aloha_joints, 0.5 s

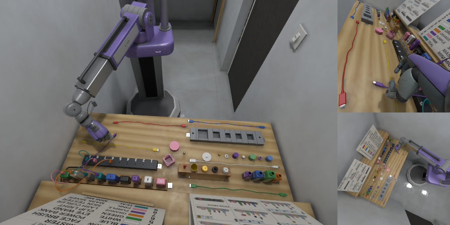R joints 29 79 167 38 -79 -77, 649 -202 73, -13 11 -98, 73 69 -2, 9, tips 17 27 104, 18 67 105, 6 36 87, -8 31 78, -18 32 70. Torso joints 692. Base. Camera 1076 106 891, -55 4 -83, 9 100 -2
[0.511, 1.383, 0.167, 0.657, -1.377, -1.337, 0.10, 0.017, 0.027, 0.104, 0.018, 0.067, 0.105, 0.006, 0.036, 0.087, -0.008, 0.031, 0.078, -0.018, 0.032, 0.070, 0.692, 0.000, 0.000, 0.000]

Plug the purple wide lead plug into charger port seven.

[0.540, 1.294, 0.184, 0.698, -1.402, -1.422, 0.09, 0.017, 0.027, 0.104, 0.018, 0.068, 0.105, 0.006, 0.036, 0.087, -0.008, 0.031, 0.077, -0.018, 0.033, 0.071, 0.692, 0.000, 0.000, 0.000]
